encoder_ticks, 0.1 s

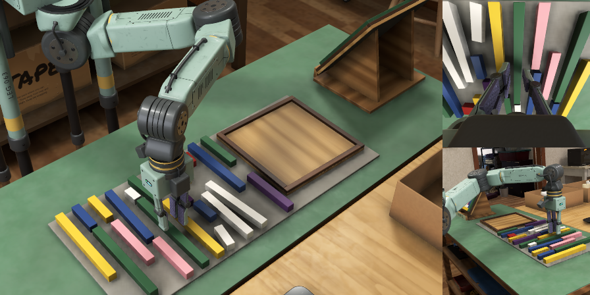R joints -40 103 85 100 -104 -93 -61, 718 -97 853, 0 1 -100, -1 -100 -1, 24. Torso joints 569. Base. Camera 1419 -580 1769, -57 50 -66, 66 75 0
1590,3224,3012,3191,865,989,1357,24,569,0,0,2048

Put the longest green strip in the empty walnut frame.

1594,3222,3014,3188,869,991,1358,24,569,0,0,2048
